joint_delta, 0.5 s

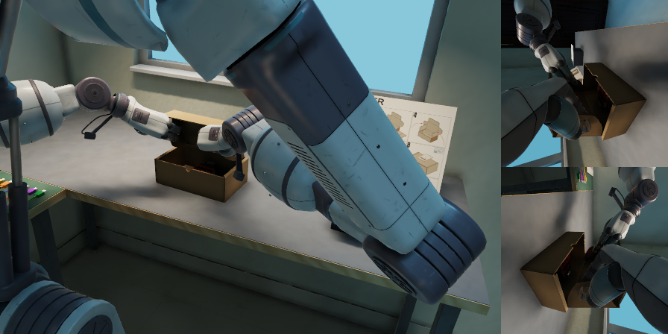R joints 22 42 -47 118 18 -33 -42, 587 -60 128, 82 -2 -57, 5 100 3, 0, tips 23 47 152, 25 66 154, 9 56 78. L joints 14 39 -28 113 59 -37 -92, 605 115 134, 82 -12 -56, 15 99 0, 0, tips 22 -47 152, 25 -65 155, 9 -56 78. Torso joints 568. Base. Camera -349 -413 575, 86 26 -44, 31 -95 5

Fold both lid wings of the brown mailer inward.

R474503505497465539491501t498513496i503485493m500500500 L485520486487549560422500t499486496i503517493m500500500 B500500500
